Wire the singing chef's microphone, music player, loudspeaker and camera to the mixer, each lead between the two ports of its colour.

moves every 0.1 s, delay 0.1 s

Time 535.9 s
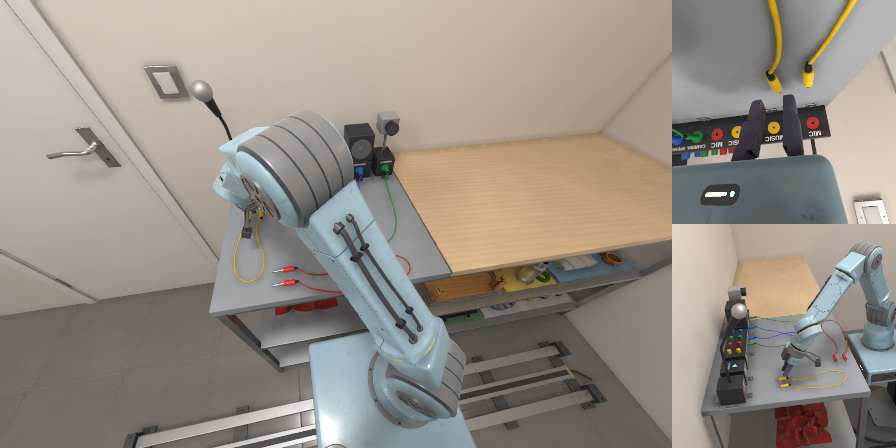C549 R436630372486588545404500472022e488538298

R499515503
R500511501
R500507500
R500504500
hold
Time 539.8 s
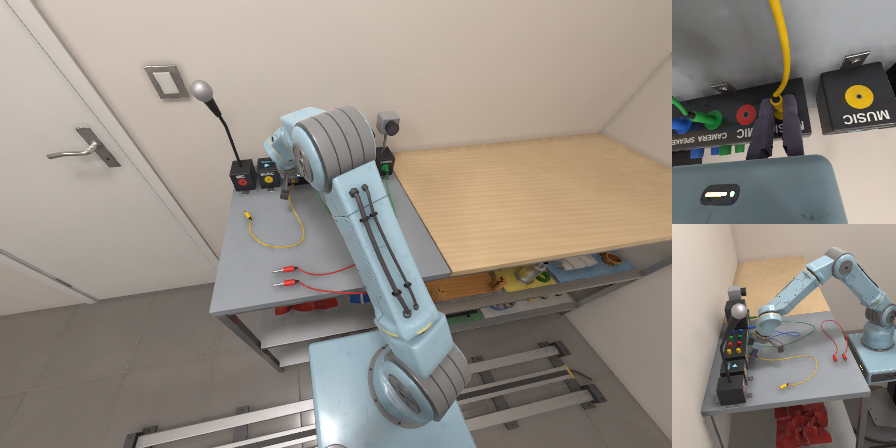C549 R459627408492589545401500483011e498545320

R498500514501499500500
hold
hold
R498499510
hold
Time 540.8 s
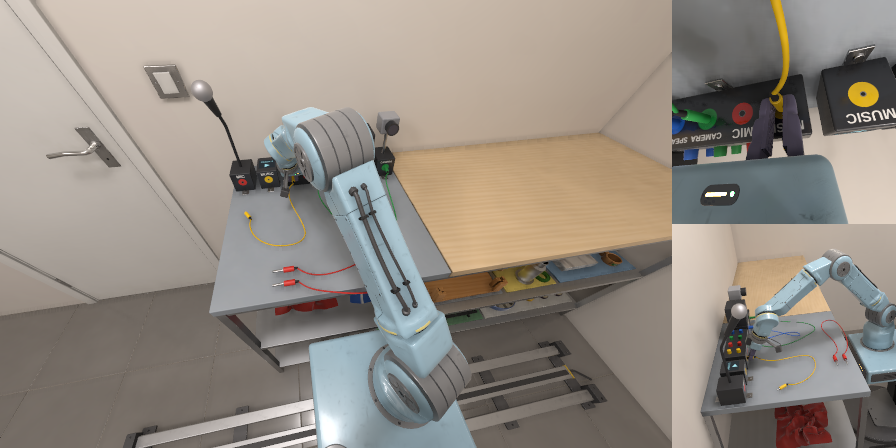C549 R459627409492589544402500482011e498546321

hold
R501499498500500500511
hold
hold
R500500500
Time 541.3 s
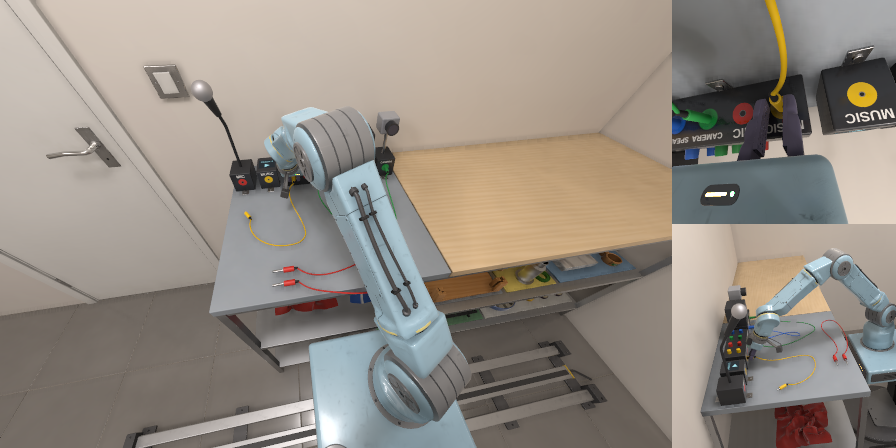C549 R459627409492589545402500482022e498545321

hold
hold
R500493495500499500500
R500485489500497500500
R496478481500495500500
R490478474500492500500
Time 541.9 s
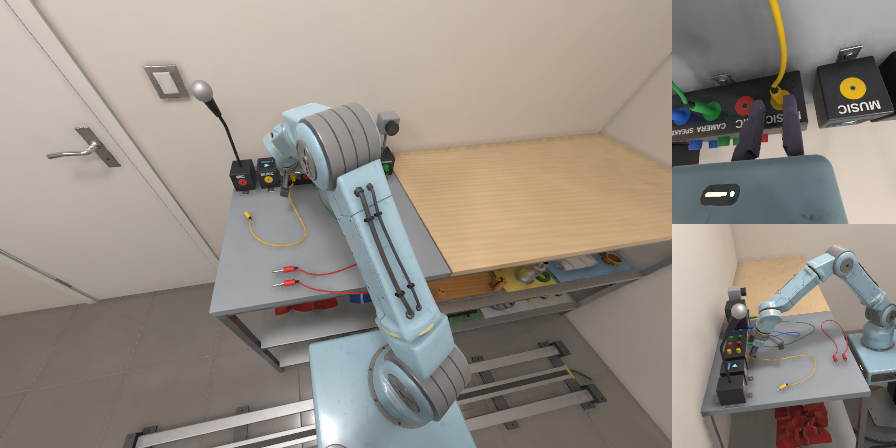C549 R459623406490589545402500479022e499543319

R479487468500488500500
R470497465500486500500
R465503464500485500500
R464504464501485500500
R465507465501485500500
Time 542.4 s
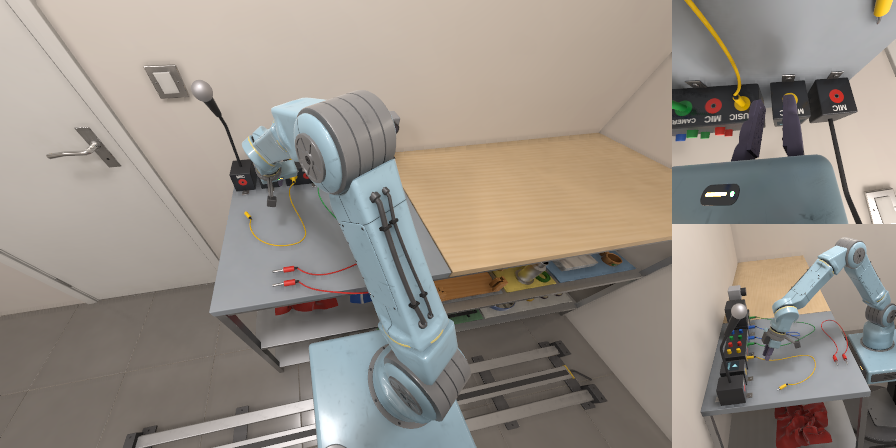C549 R445619388480589542410500457022e501536310

R464509465500485500500
R470511470500487500500
R476515476500490500500
R482515483500493501500
R489512490500496500500
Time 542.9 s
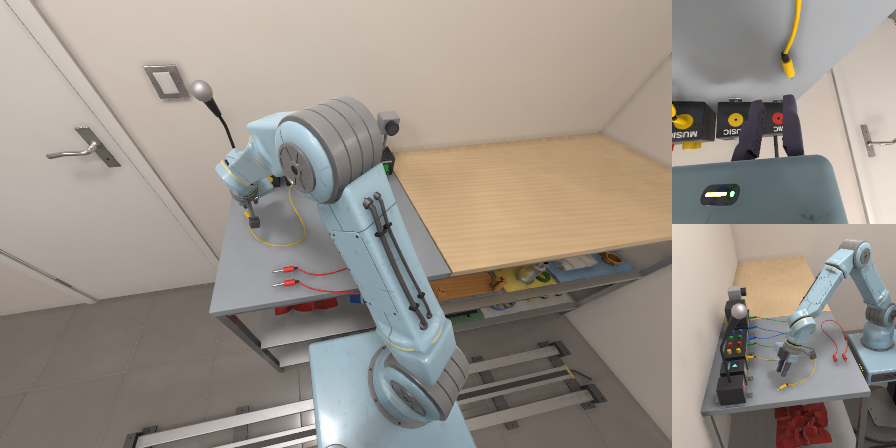C549 R429625371471588536423500437022e497537306

R496507495500498500500
hold
hold
hold
R497507503
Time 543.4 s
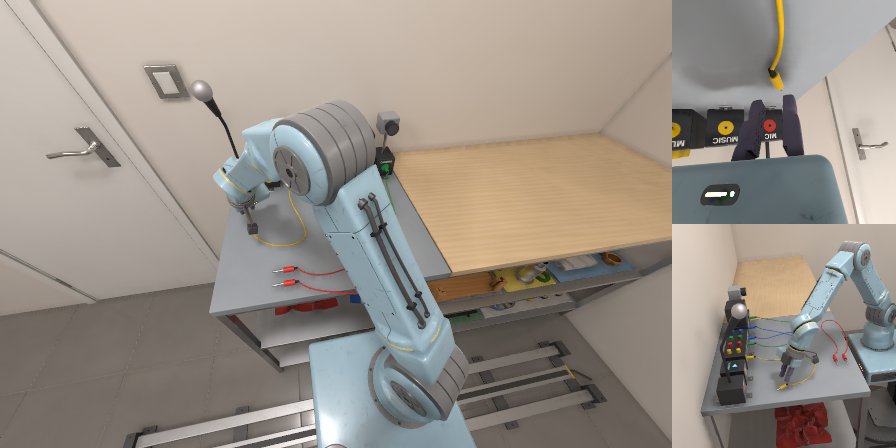C549 R427627370469588536424500435022e495538306

R495514505
R496518505
R498515502
R499512501
R499508501
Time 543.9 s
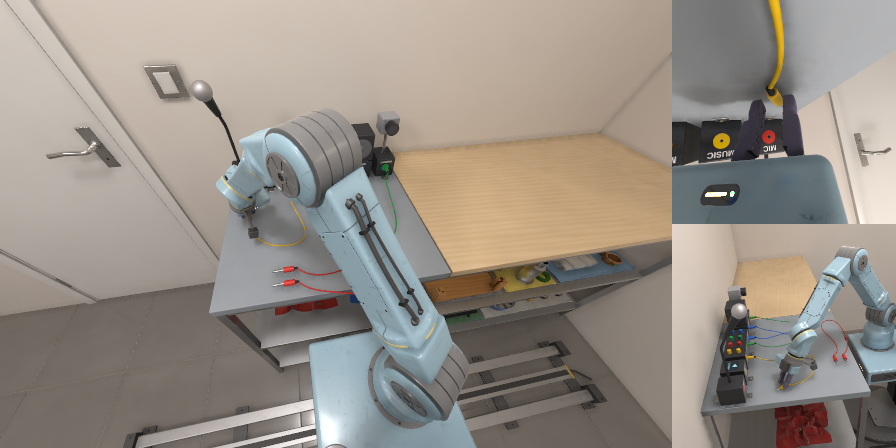C549 R425635371469588536424500435022e491541309

hold
hold
R500501500500500500478
hold
hold
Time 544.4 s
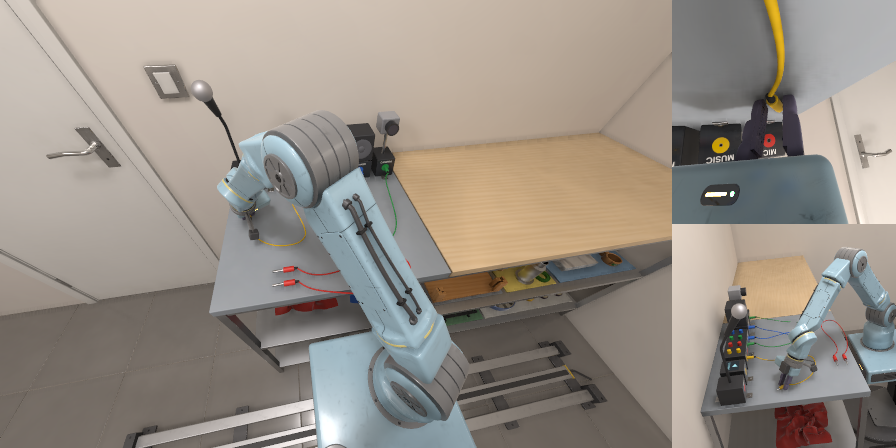C549 R425636371469588536424500435015e491542309

hold
hold
hold
R502489502500501500500
R504476505500503500500
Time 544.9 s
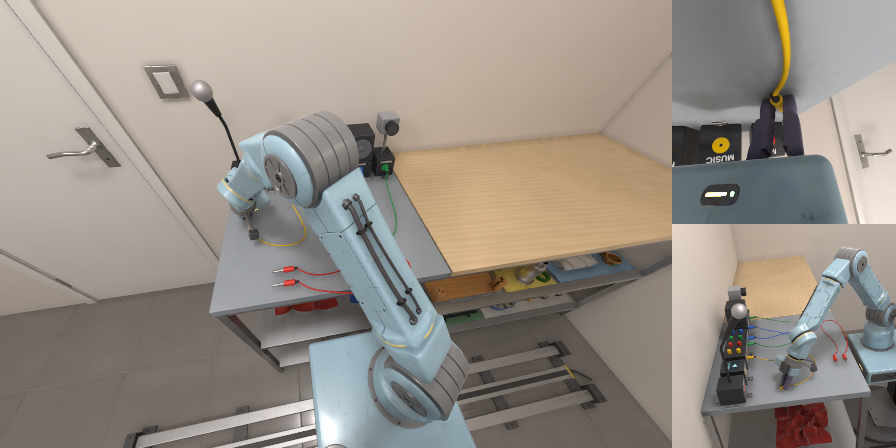C549 R425636371469588536424500435010e491542309

R508466511500507500500
R512466516500511500500
R516477521499515500500
R519490526499518500500
R519499529500519500500
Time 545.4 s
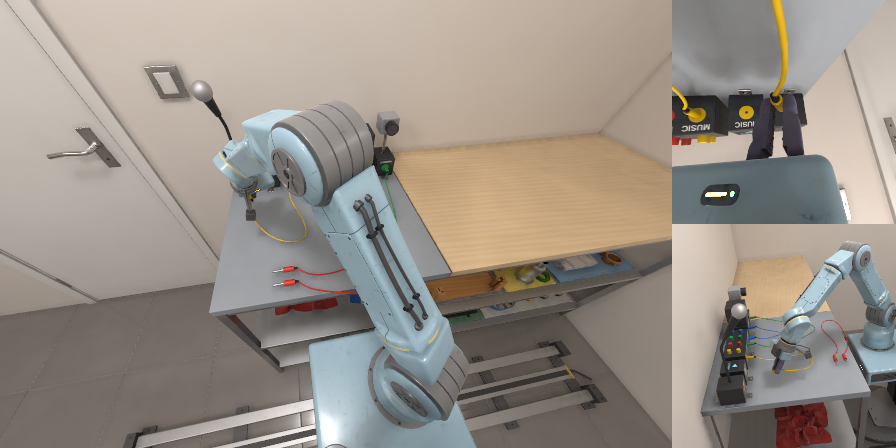C549 R431621380477588541413500451010e494538306

R517502528500518500500
R514508529500517500500
R510514529500514499500
R505514524500509499500
R501512518500506500500
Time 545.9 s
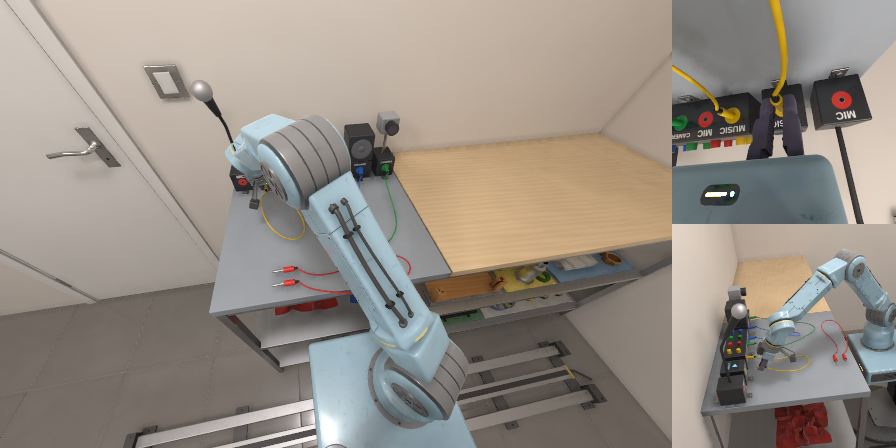C549 R439625395491589545402500479010e489544311

R500507509
R499502502
hold
hold
R500500504
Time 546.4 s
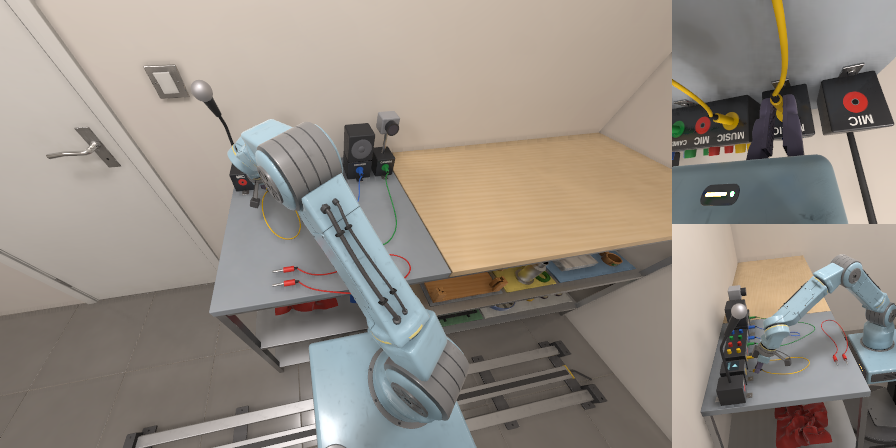C549 R439627399492589545401500483010e486548314

R499500508
R499500508
R498500507501499500500
R498500508
R498500509
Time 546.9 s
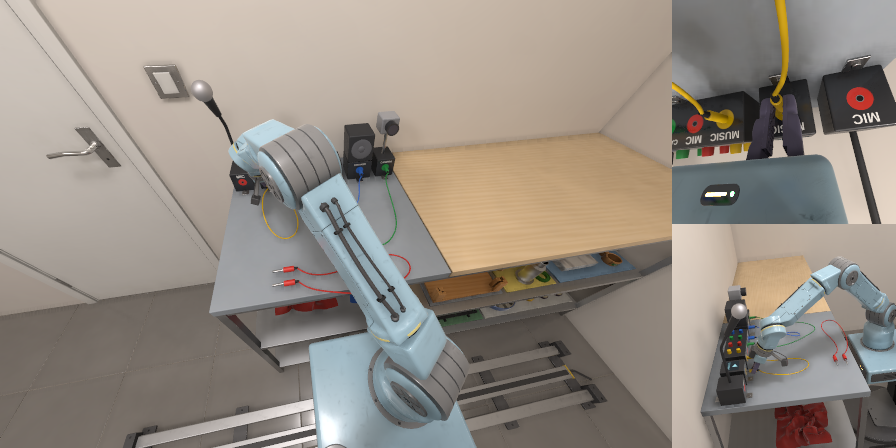C549 R438627403492588546402500482010e486550317

R499500509
R498500510
R498500512
R498500514
hold
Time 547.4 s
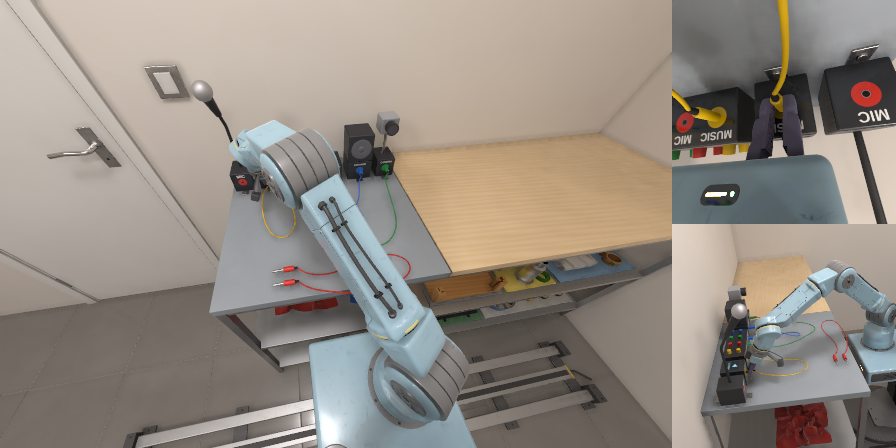C549 R437627406493589545402500483011e485553320

hold
hold
R500501504
R500501500
hold
R500501499
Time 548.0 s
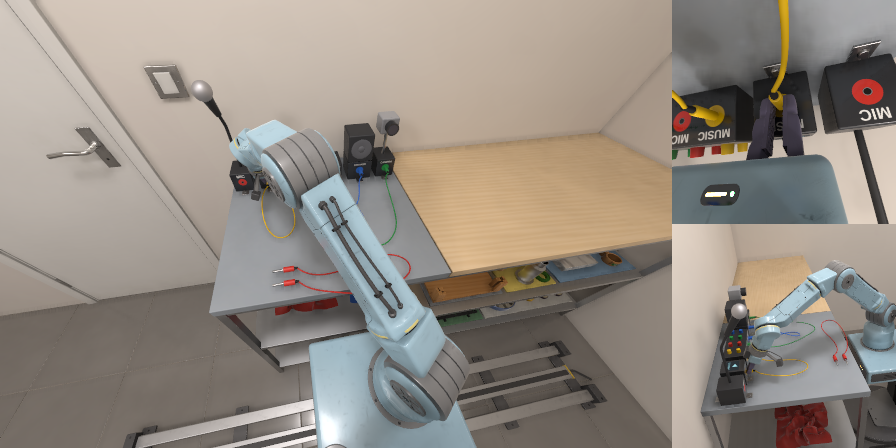C549 R437627406492589546402500482010e485553320

hold
hold
R500501499500500500512
hold
hold
hold
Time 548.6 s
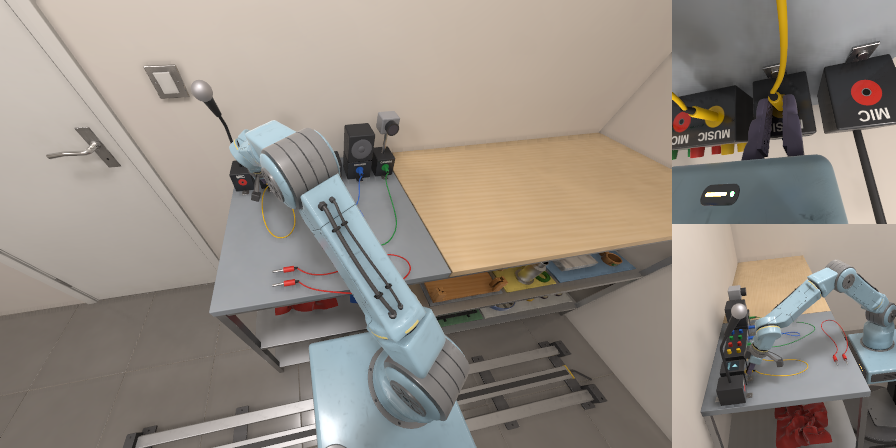C549 R437627406492588546402500482019e485552319

hold
hold
R501491495499498500503
R502482488500496500500
R504477479500491500500
R506479472500487500500
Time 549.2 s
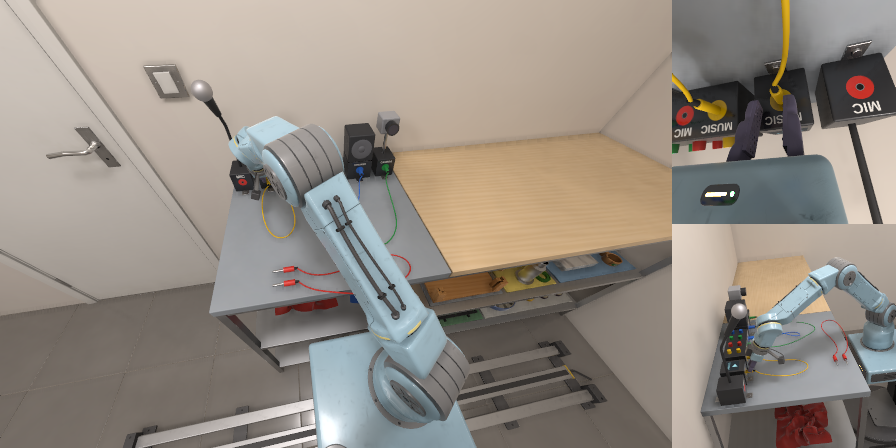C549 R438623404490588546402500479026e487549317

R510486469500484500500
R512496466500482500500
R512502467500482500500
R513501466500482500500
R513501466500481499500
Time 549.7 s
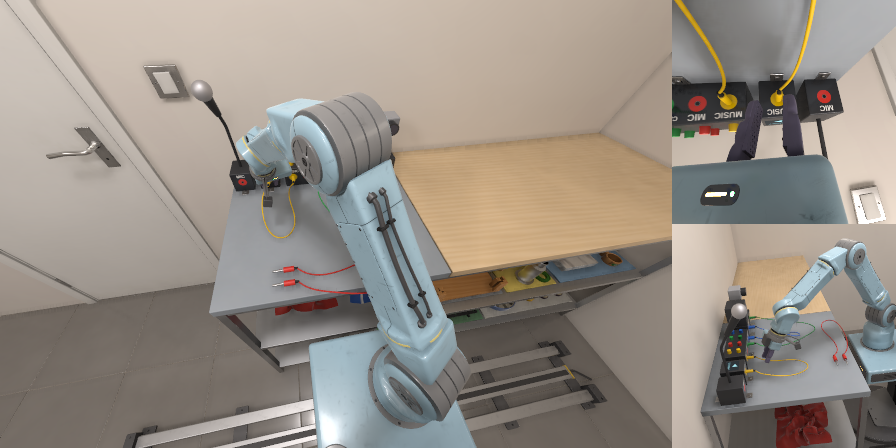C549 R443618387477588541413500451026e501536309

R514502467500481499500
R514502467499481500500
R514502466499482500500
R513502466500482500500
R513502466500481500500
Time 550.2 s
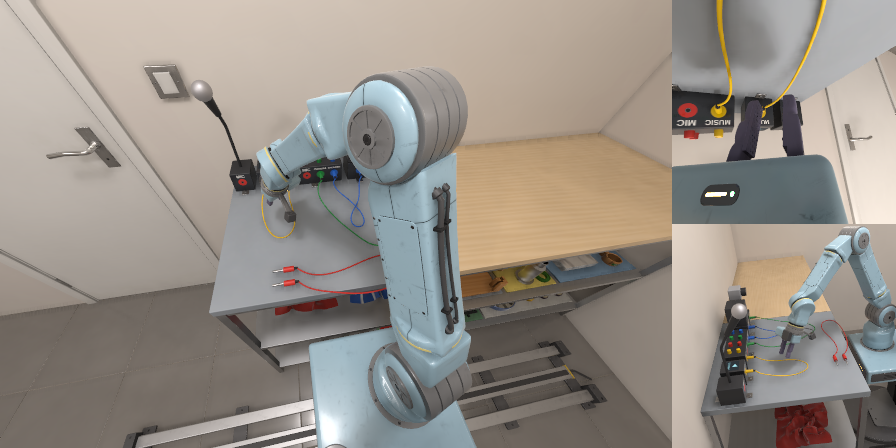C549 R451619368465588531435500424026e517528304

R514502466500481500500
R514502466499481500500
R514502466499481499500
R514502466500481499500
R514502465500481500500
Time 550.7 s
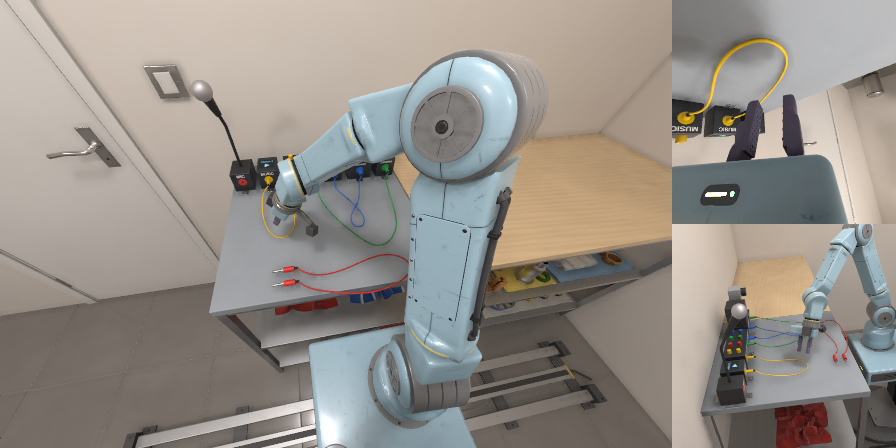C549 R458619350456588516465500406026e530524299

R514502466499481500500
R514504467499481500500
R514506466500482500500
R514510469500483500500
R512513474499485500500
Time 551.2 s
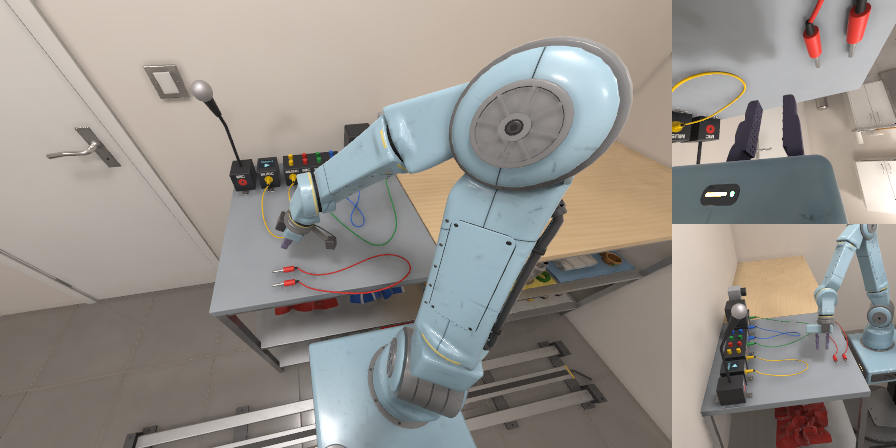C549 R466621331453588501500501400026e539522293

R508515481499489500500
R506513487500492500500
R503508493
hold
hold
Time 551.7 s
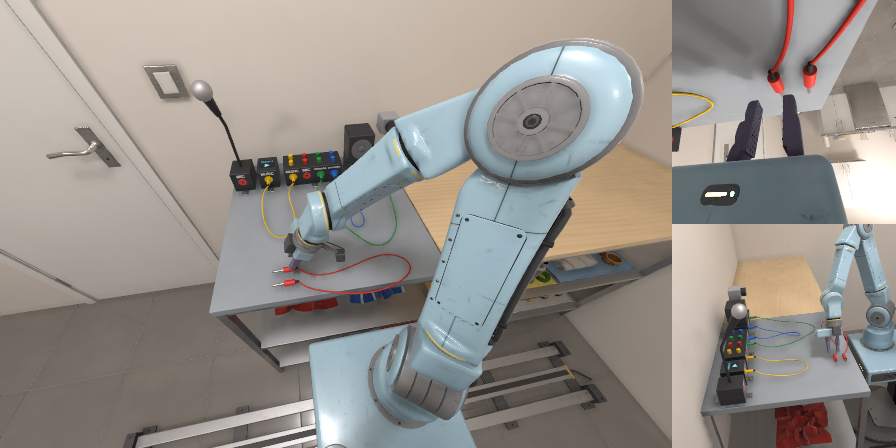C549 R470627321454588492519500402026e543523297

hold
R497506499
R493513498500501500500
R494515499
R497513500500501500500
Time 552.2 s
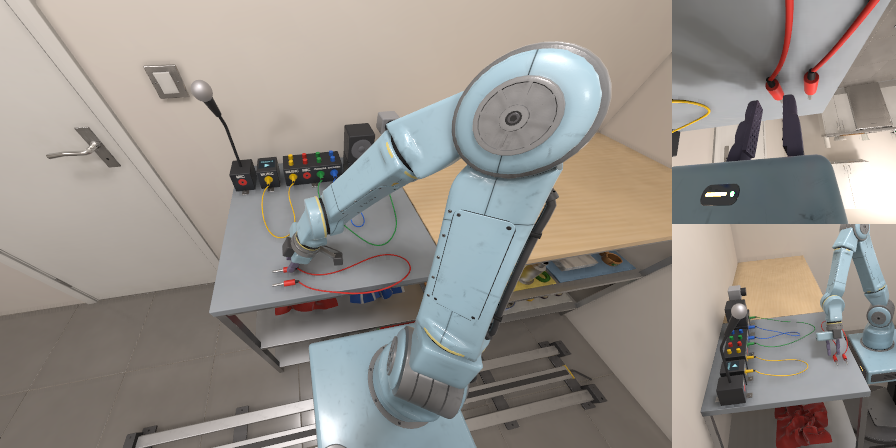C549 R469631321454588492518500402026e542524300

R498510500
R498507500
R500504500
hold
hold
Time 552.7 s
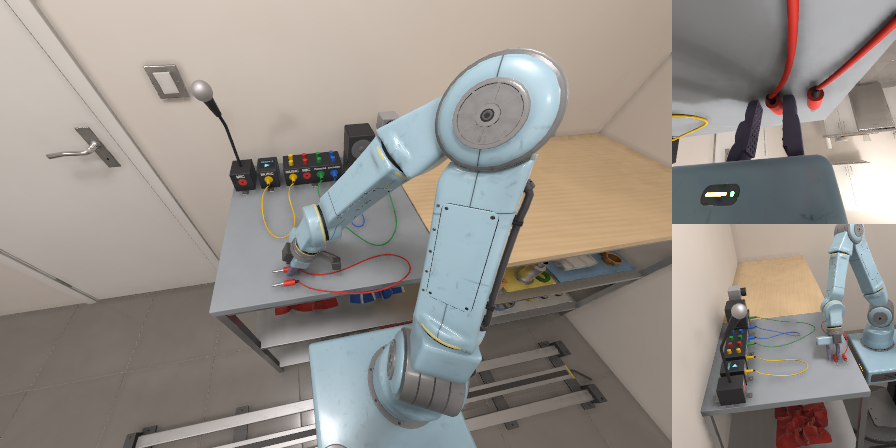C549 R468635321454588492517500401026e540527306

R500500500500500500475
hold
hold
hold
hold
hold
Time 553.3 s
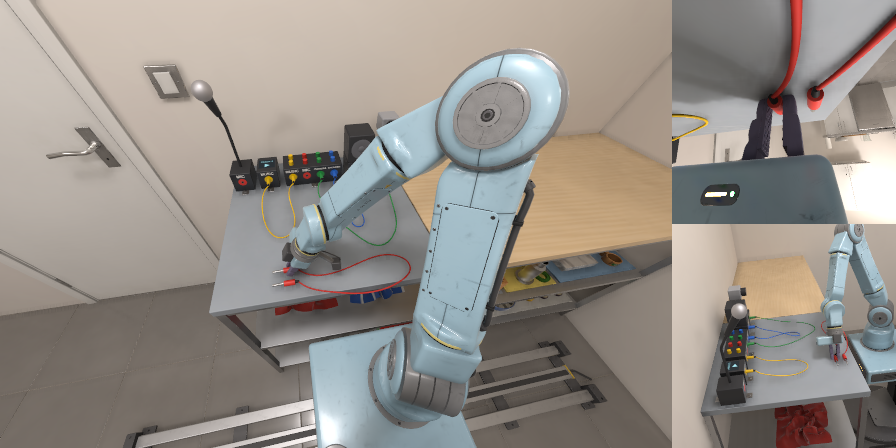C549 R468635321454588492517500401014e540527306

hold
hold
R500489502500503500500
R500477506500506500500
R501470512500509500500
R501469520500513500500
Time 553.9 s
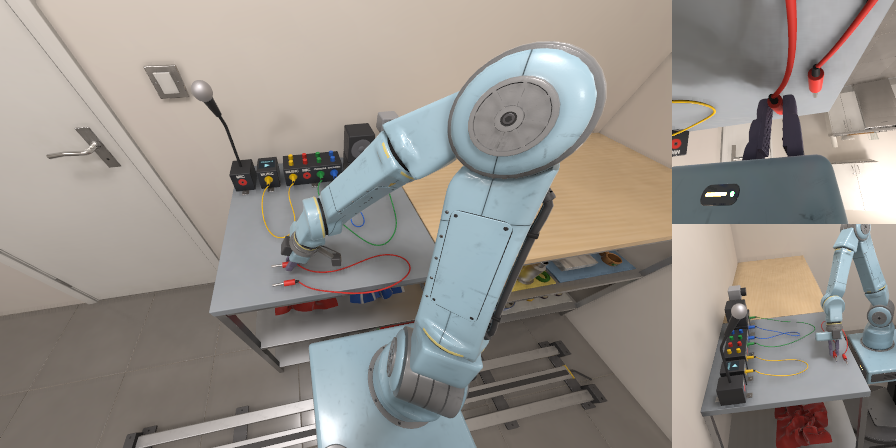C549 R468628323453588495511500401014e541524300

R501479526500516500500
R501491530500517500500
R502498533500518500500
R503499533500519500500
R502499533500519500500
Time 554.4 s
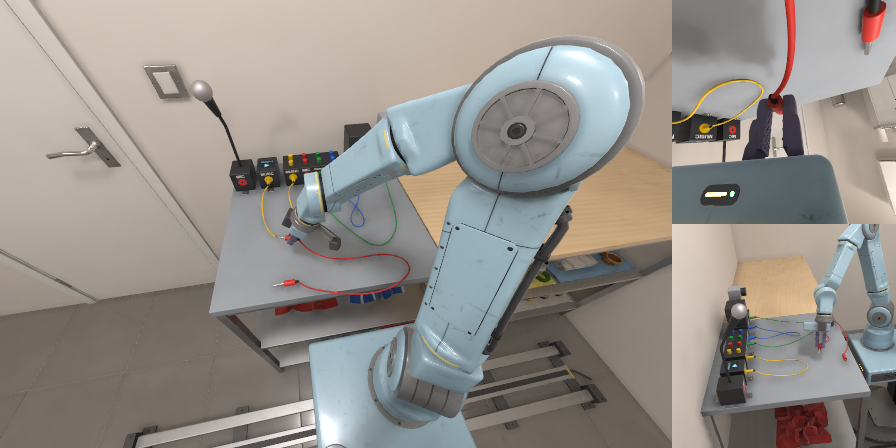C549 R469621338454588509480500402014e539522292

R502500533500518500500
R503500533501518499500
R503500533501519499500
R503499533500519500500
R503500533500518500500
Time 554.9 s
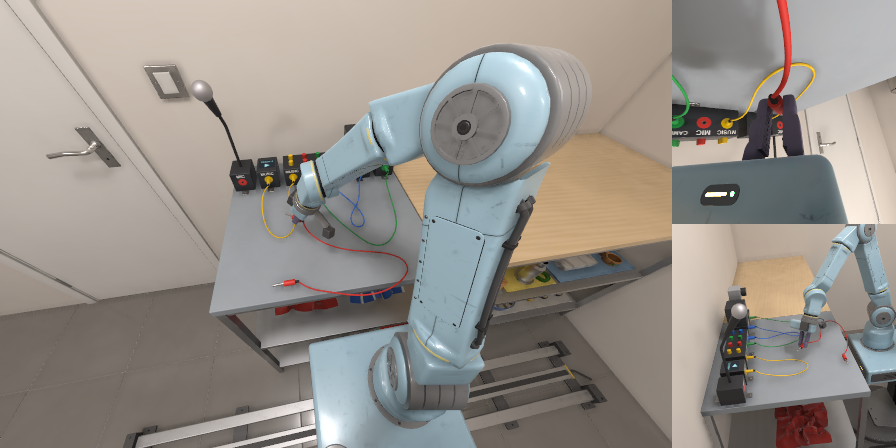C549 R470621356461589524447500415014e533523296

R503500533500518500500
R503499532500519500500
R503500532500519500500
R503500532500519500500
R503500532500518500500
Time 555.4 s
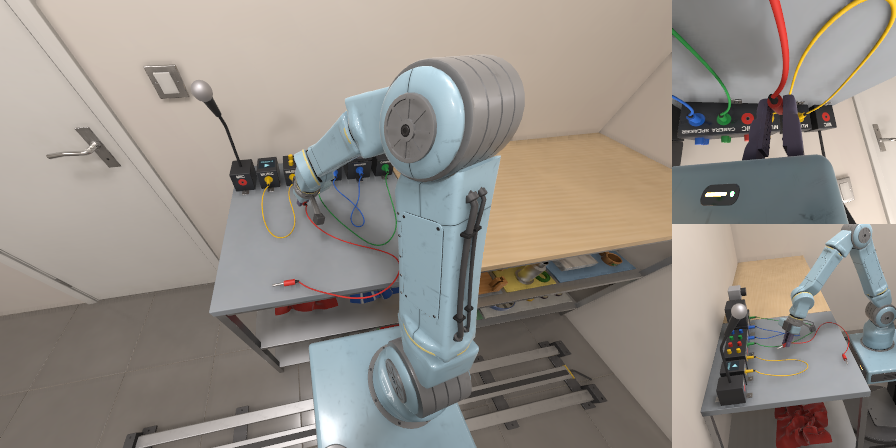C549 R472621374472589536421500438014e525526301

R504500532500518500500
R503502532500518500500
R502503531500518500500
R501507530500516500500
R500512528500514500500
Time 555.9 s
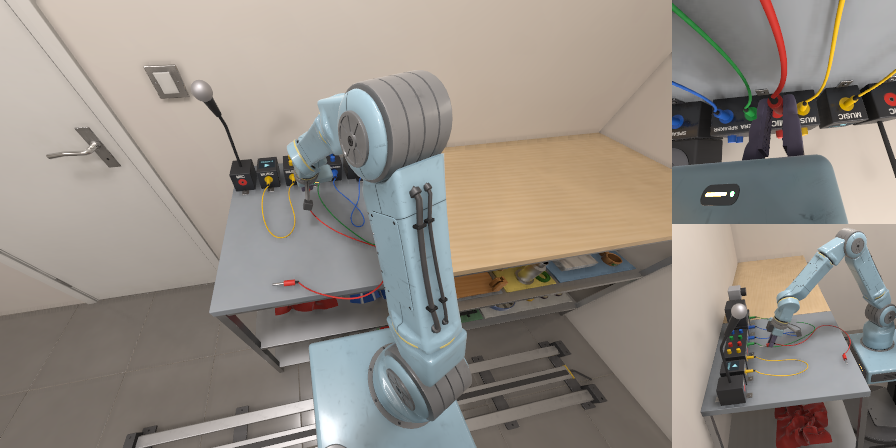C549 R473622392485589543405500468014e514531308

R499514522500511500500
R499512516500508500500
R500506508
hold
hold
